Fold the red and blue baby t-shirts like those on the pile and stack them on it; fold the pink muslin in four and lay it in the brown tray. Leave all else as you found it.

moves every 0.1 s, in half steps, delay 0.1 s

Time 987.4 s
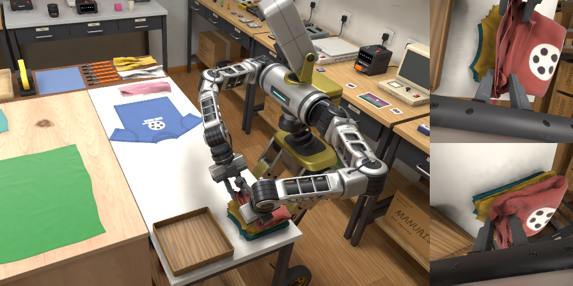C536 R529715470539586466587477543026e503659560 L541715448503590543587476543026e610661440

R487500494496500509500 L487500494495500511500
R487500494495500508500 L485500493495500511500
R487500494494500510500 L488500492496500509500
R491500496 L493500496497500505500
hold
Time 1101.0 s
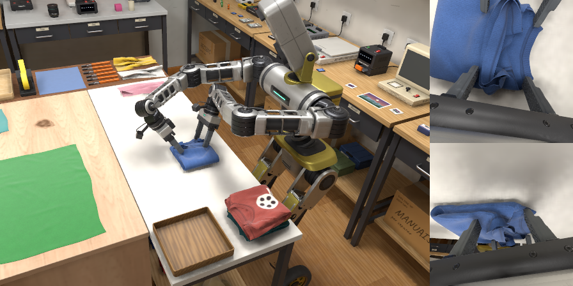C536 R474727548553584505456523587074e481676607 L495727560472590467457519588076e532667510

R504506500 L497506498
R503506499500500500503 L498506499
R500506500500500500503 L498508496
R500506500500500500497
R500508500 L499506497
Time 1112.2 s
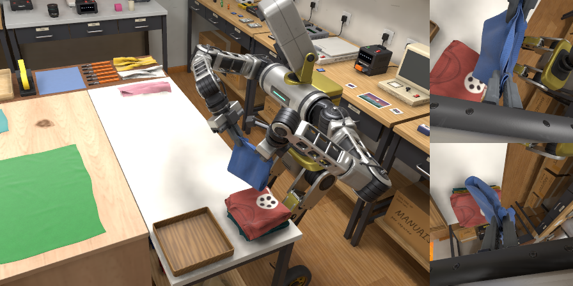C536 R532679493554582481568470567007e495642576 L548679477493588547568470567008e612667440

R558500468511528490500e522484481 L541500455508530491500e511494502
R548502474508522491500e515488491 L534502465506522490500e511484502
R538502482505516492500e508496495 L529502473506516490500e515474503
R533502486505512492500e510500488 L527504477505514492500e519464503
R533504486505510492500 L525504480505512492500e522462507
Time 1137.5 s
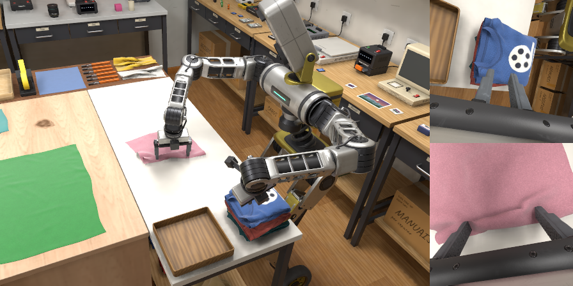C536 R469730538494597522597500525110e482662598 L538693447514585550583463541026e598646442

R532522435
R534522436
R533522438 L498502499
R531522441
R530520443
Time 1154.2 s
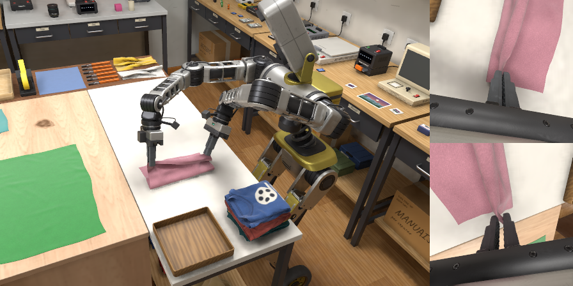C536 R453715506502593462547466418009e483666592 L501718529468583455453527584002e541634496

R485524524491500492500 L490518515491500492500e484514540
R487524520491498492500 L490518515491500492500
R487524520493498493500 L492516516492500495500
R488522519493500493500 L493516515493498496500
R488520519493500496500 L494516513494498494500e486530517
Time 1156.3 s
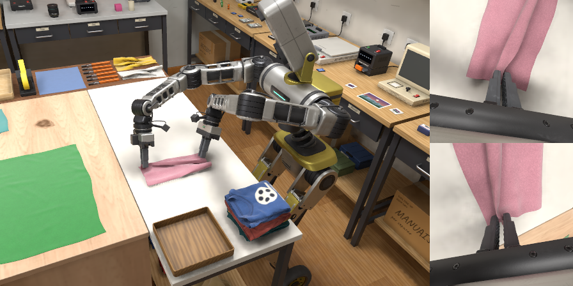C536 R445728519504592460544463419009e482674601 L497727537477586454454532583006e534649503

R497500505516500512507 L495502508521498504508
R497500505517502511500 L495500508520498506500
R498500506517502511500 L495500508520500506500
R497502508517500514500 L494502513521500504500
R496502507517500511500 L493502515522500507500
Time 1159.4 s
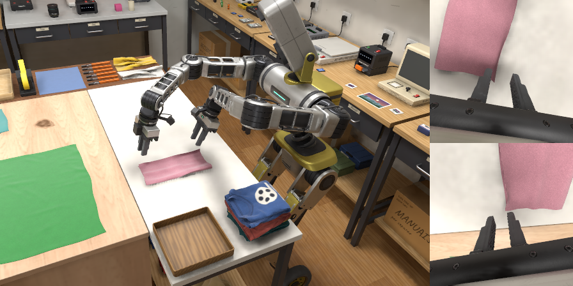C536 R442718528480598492556504417022e482661598 L490718549463592490451490587033e538648490

R507496500496474495500 L509502479498502496511
R509498501496472495500 L509504479
R509496501494470494500 L510504478498502496511
R510496499494468494500 L510504480498502496500
R510498499494468494503 L509506482498502496507
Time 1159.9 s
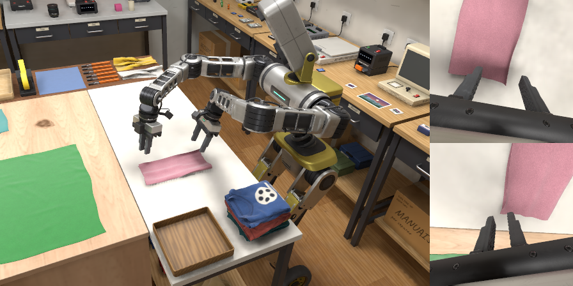C536 R444716528488598484575498434022e481662602 L493719543466593489453493588064e539648486

R510498499494466494500 L508506484498502496500
R510500499493466496500 L506506483498502496500
R510500499491466496500 L505506484498500496500
R512500500491464496500 L507508485498500496505
R513500499489464498500 L508510488
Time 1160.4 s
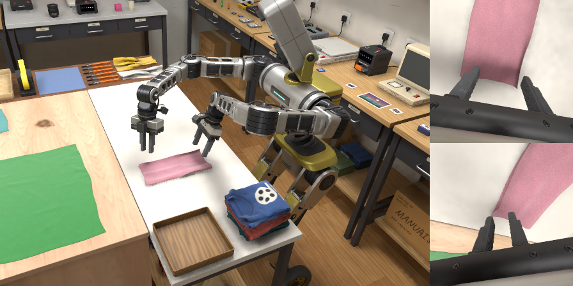C536 R447716528499597476592491461025e481664605 L495721538469594487454497589071e541648482

R512500496489466498503 L506512487499502497500
R511500498489466498500 L505512489499502497500
R512500500489466498500 L503512492499502497504
R512500500491466499500 L503512495
R513500499491468496500 L500510496499500497500
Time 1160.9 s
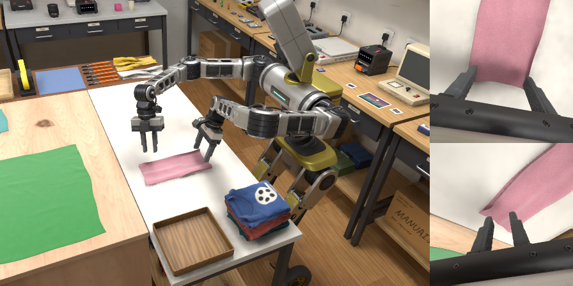C536 R450716527510594468599487494028e481667607 L496724535471595487455499589080e541649480

R514502497489470495500 L501510498
R513502499488472497500 L500510500
R512502500488472497500 L502510501
R510504499486474496500 L500510500
R510504499488478497500 L500510500
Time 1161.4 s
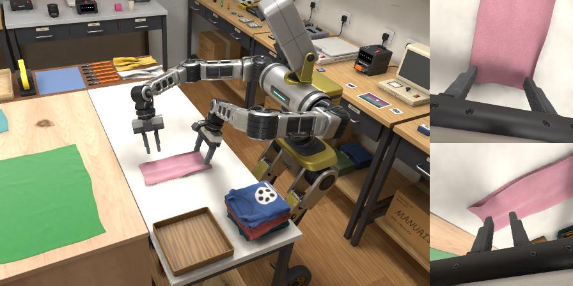C536 R454716527524589462595485527028e481671607 L497727535472595486455500589080e541651480

R509506501489480498500 L500510500
R509504501491482496500 L500508500
R507504500492484497500 L500506500
L500504500
R501500498498498499500
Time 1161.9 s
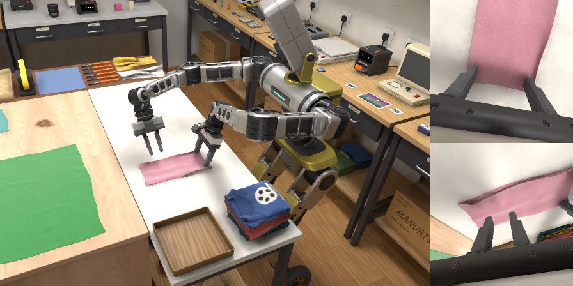C536 R456718527533585459589487544028e481674607 L497729535472595486455500589080e541652480

hold
R500500500
hold
L500504500
L498508499
L497508501
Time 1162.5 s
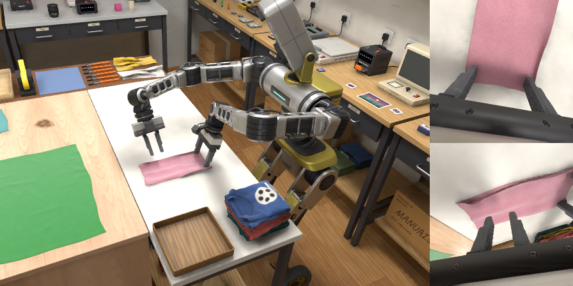C536 R456718527533585459589486544028e481674607 L497729535472595486455500589080e541653481

hold
L498504499
hold
L498504499500500500500
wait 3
L504506500
L511506505
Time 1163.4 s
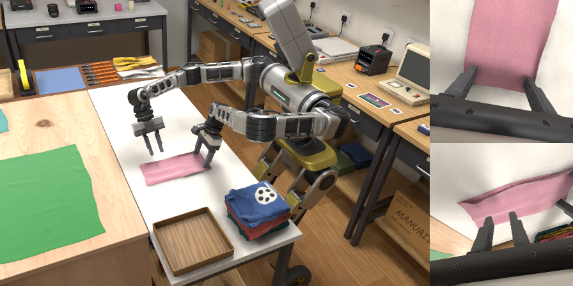C536 R456718527533585459589486544028e481674607 L496730535472595486455500589080e540653481

L519506507
L526510512
L529512514
L532514516
L532514516
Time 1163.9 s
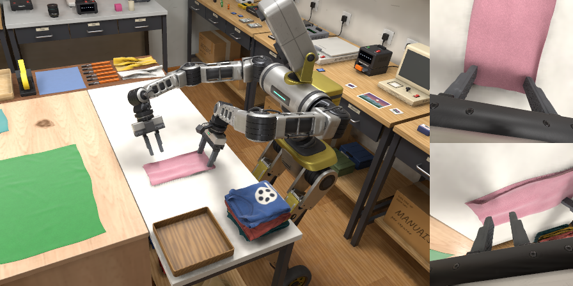C536 R456717527533585459589486544028e481674607 L501730537471595486455500589080e540652482

L534516514
L530518512
L528516511
L522516510
hold
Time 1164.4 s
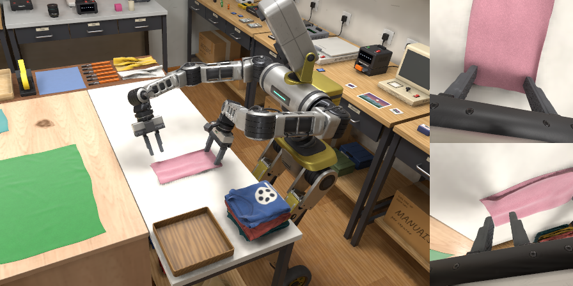C536 R456718527533585459589486544028e481674607 L508730540471595486455500589080e540652483

hold
hold
L507500500502502497500
L506484499502504497497
L498468496502506497496
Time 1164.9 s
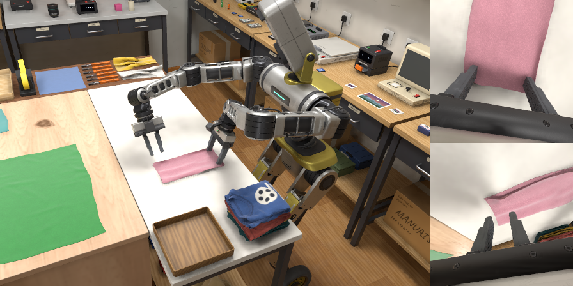C536 R456718527533585459589486544028e481674607 L509729541472595487457500590077e540651482

L496462495501508498500
L494468491500514500500
R500500500499500502500 L493478488500522500494
L489482484501528503500
L486484477501530503495
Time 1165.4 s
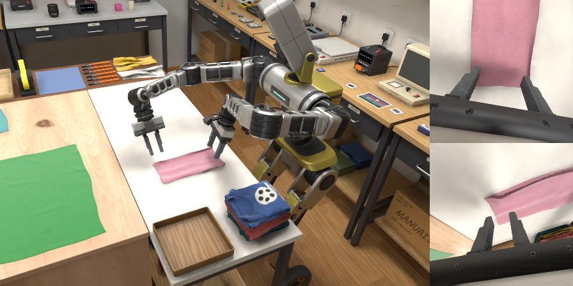C536 R456717527533585459589487544028e481674607 L507721538471595491469500595070e543648478

L481486471501532503500
R500502500499498502500 L475488465501534503495
L470488462500534504500
R500500500499500502500 L468490461500534504495
L467492460502536504500
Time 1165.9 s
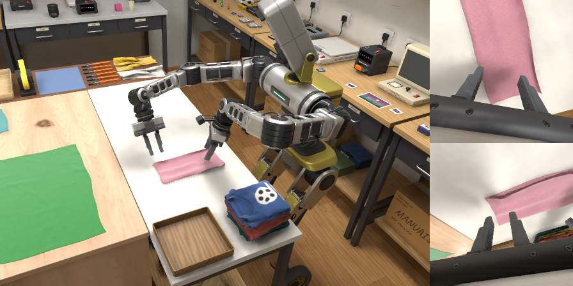C536 R456718527532585458589488545028e481674608 L501718530467594501500499600055e550648468

R500500500499500502500 L465494458502538504494e532506466
L464496460500538504500e523508475
R500500500499500502500 L463498465500538504497
L465500470502538504500
R500502500500500504500 L466502471502538504496
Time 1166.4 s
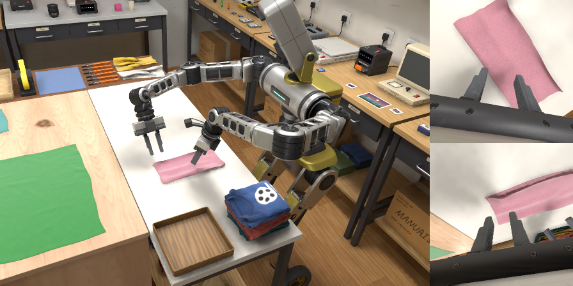C536 R456717527531585458589490545028e481674609 L490717518467593516538498593046e558652458

R500502500 L466504471502538504500
R500502500498500503500 L467506474502538504496
R501502498498500503500 L467506474502538504500
R504502498498500503500 L466506476502536504496
R502504497 L467508477502536504500
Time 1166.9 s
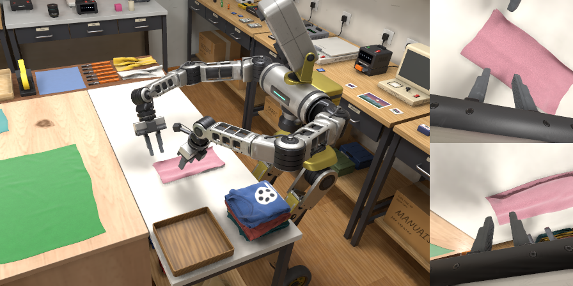C536 R456718527528586456589494545028e481674610 L482718512471592528565498576034e558658457

R501504498499500502500 L466508478502534504497
R502504497498500503500 L467510481502532504500
R504504498498500503500 L467512481501532503500
R504508498498500503500 L465516485499526502500
R503514495497500505500e498498506 L463522491499520502497
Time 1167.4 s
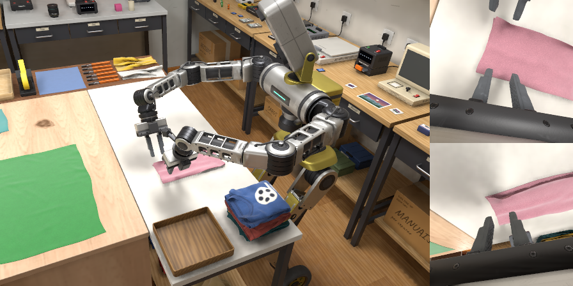C536 R457719526525586455589497545028e481675612 L472721506479590538586498551031e552666463

R503522495e500502504 L473530497498514499500
R502526497500500504500 L484534499498508499500
R503532499 L493534500
R500532500 L497532501499502502500
R500520500 L500522500
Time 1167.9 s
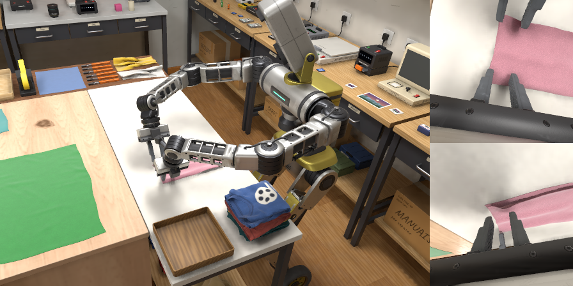C536 R457727525523586454589500545028e481677612 L468729506483591539590498544028e547672468

hold
hold
R498502499
hold
R500502500
R502508501
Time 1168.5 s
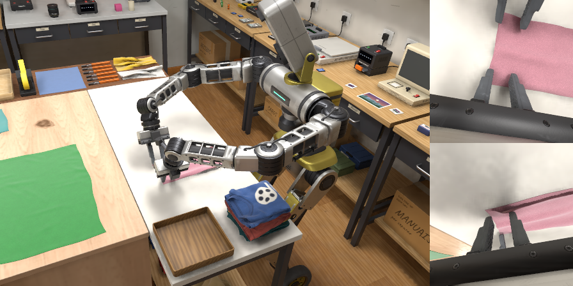C536 R457728525523586454589500545028e481678612 L468730506482590539590499544028e547672468

R502516501
R503516499
R501510498
R501510498
hold
hold
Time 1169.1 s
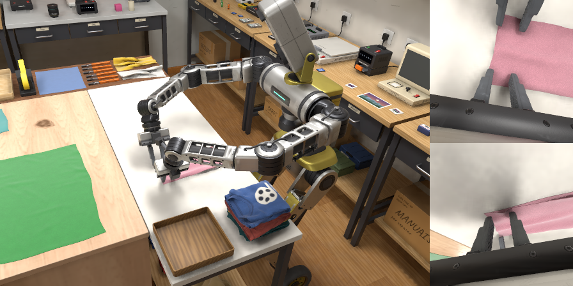C536 R458729525523586454589500545028e482679613 L468730506482590539590499544028e547672468

R500508500
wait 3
R500506500
hold
hold
R502506501500500500497 L503506499499500497497
R503508502
R504508500501500498494 L503506502501498498497
R505508503 L505506503
R505508503500500500490 L506506502500500500497
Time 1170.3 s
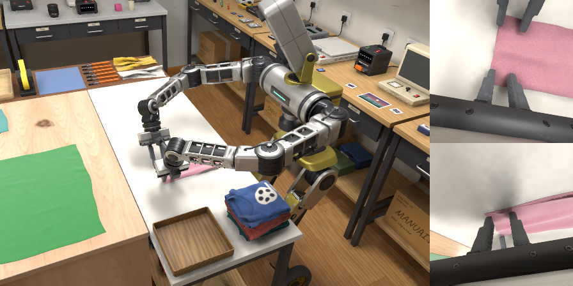C536 R458729525523585453590500545028e482679613 L468730506482590539589499545022e548672468

R505508503 L506506502
R503508502502500501497 L506506502499500497496
R503508502 L506506502
R505508503503500499497 L506506502499500497497
R505510503 L506506502
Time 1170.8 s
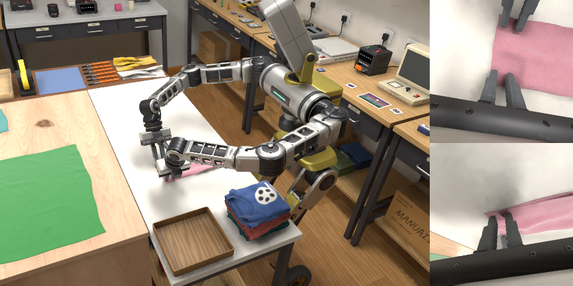C536 R460729526522586453590501544012e482679614 L469730506482591538589499545013e548672467

R505510503501498498494 L505506503501500498494
R506510502501498498494 L505506503501500498494
R503510502500500500495 L505506503501500498495
hold
R502510501503500499500 L502508501
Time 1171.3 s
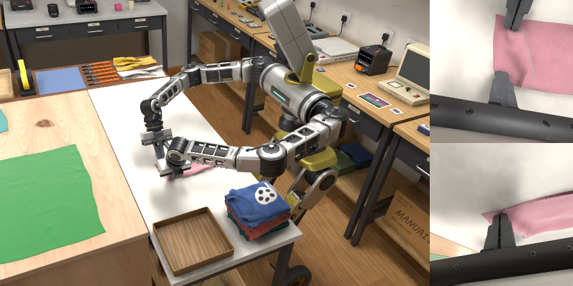C536 R460729526523585453589501545001e482679615 L470730507482590539590499545000e549672466

L502508501498500499500
hold
hold
R503506502 L500508500501500498510
R503502502 L500508500501500498507
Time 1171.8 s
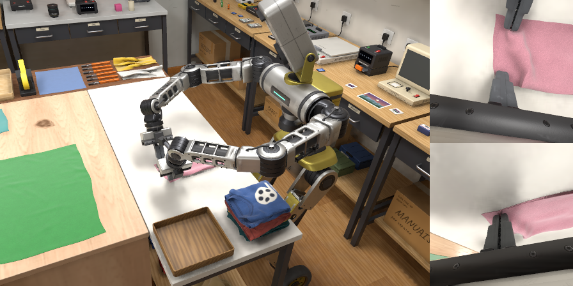C536 R460729526523586453589501545001e482679615 L470730507482590539590499545000e549672466

R503498502 L500508500
R502494501500500500510 L499508497
R500492500500500500507 L499508497498500499505
R498492499500500500512 L497508498498500499510
R498494499 L495508497
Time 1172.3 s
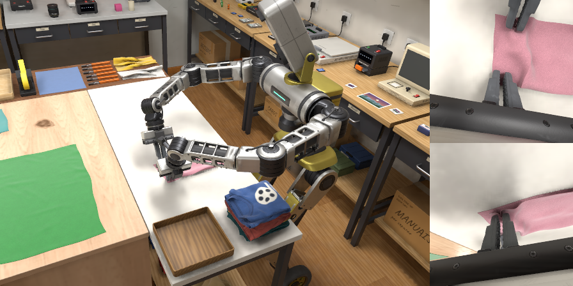C536 R461728526523586454589500545014e482678616 L470730507482590538590499544014e549672467

R498494499500500500509 L495508497501500498507
L498508496
R497496498500500500509 L496508495498498499508
R494498498 L493508496498498499500
R494498498 L493508496
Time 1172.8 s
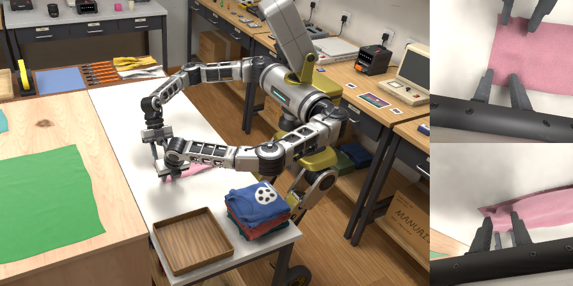C536 R460726526523586454589501545032e481678615 L468730506482591538589499545028e548672468

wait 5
R498502499
hold
hold
hold
L501508498500500500503
L503508499500500500505
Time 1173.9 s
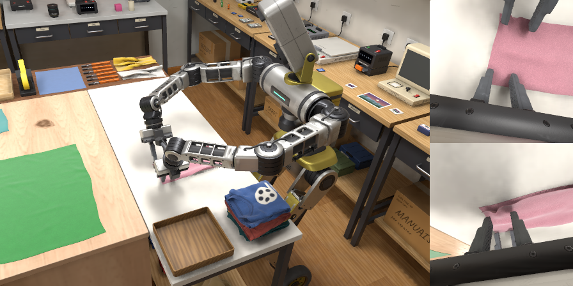C536 R460726526523586454589500545032e481678615 L468730506482590538590499545030e548672468

L504508500
L504508500
L506508502498500499500
hold
hold
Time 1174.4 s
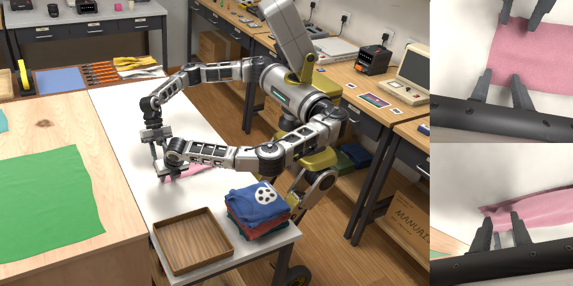C536 R460726526523586454589500545032e481678615 L468730506481590538590501544033e548672467

L503508499499500497503
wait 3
L503508499
hold
hold
L502510501
L502514501
L502516501
R498502499
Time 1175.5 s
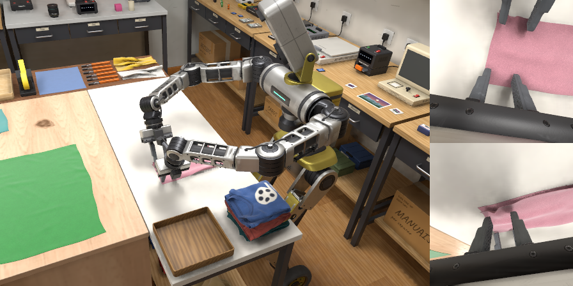C536 R460726526523586454589501545032e481678615 L468730506481591538590500545036e548672467

hold
hold
L501518503
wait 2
L502518501501500498496
L503518502
L506516502499500497496
L508518503
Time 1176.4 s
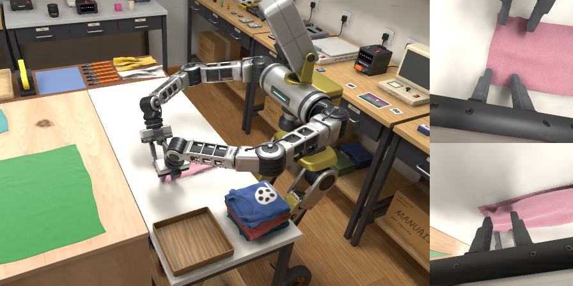C536 R460726526523586454589500545032e481678615 L468730507480590538590501545029e548672467

L509518504499500497496
hold
L508518503
L508518503
hold
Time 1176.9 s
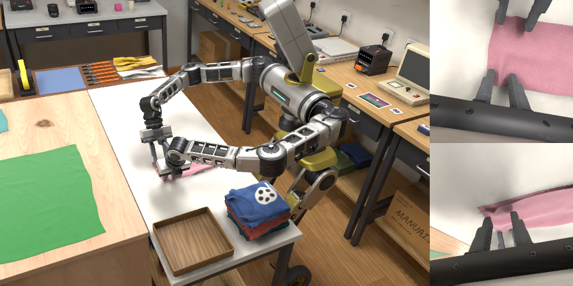C536 R460726526523586454589500545032e481678615 L469730507480590538589501545024e549672466

hold
L506518502499500497496
L508516503
L511514502499500497492
L511514502
L511514502498500496496
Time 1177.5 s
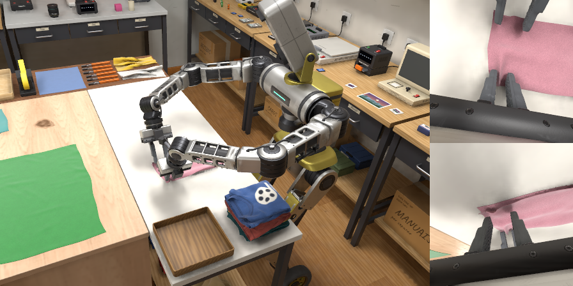C536 R460726526523586454589500545032e481678615 L470730507479590538589501545016e550672465

L511514502
L509514501500502496494
L509514501500502496494
L509514504499500497500
hold
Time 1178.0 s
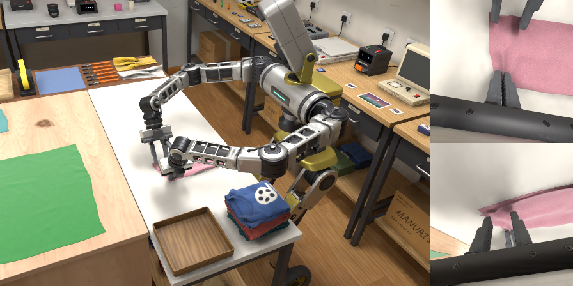C536 R460726526523586454589500545032e481678615 L471730508480590538590501544004e550672465

hold
hold
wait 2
R495500497
R489500495499500502503
R485500493498500503500
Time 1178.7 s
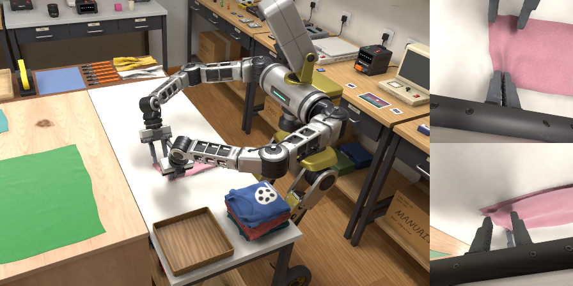C536 R459726525522586454589501545035e481678614 L471730508480590538589501545004e550672465

R484502495497500505500
R484506495498500506500
R486510496498500506500
R492512497
R496512500
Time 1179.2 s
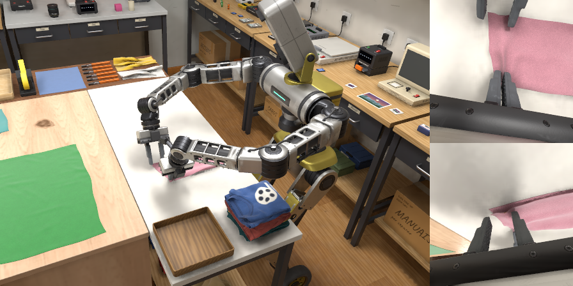C536 R456728524518586452589506545035e481678613 L471730508480590538589501545004e550672465

R498508499
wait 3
R500502500
R501504498
hold
R498504499
R498504499
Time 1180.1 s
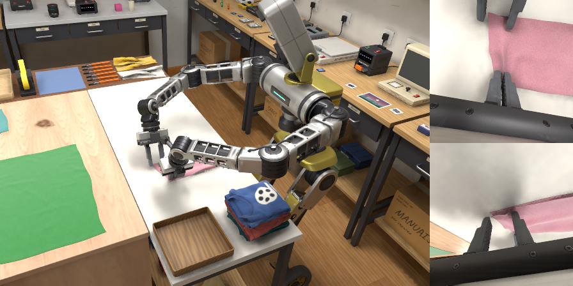C536 R456729524519586452589506545035e482679613 L471730508480590538589501545004e550672465

R499506497
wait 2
R500506500
R504506500
R508506503
R509506504
R510506506
